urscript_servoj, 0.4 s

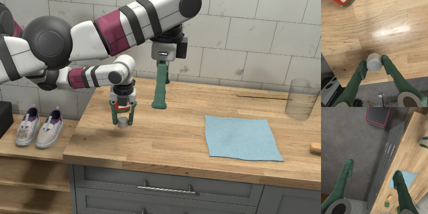R joints 105 -2 15 -157 111 -151, 522 62 396, 0 0 -100, 0 100 0, 100. L joints 8 36 100 38 -106 103, 380 418 67, 0 0 -100, 100 8 0, 36. Torso joints 928. Camera 548 -604 757, -3 85 -52, 99 8 7
servoj([1.8295, -0.0329, 0.2561, -2.7453, 1.9426, -2.6438]) # right
rq_move(0) # right
servoj([0.1476, 0.6334, 1.7499, 0.6566, -1.8558, 1.8046]) # left
rq_move(164) # left
set_torso([0.928])

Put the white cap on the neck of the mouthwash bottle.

servoj([1.8120, -0.0329, 0.2982, -2.7476, 1.9668, -2.6350]) # right
servoj([0.1466, 0.6329, 1.7531, 0.6559, -1.8570, 1.8060]) # left
rq_move(253) # left
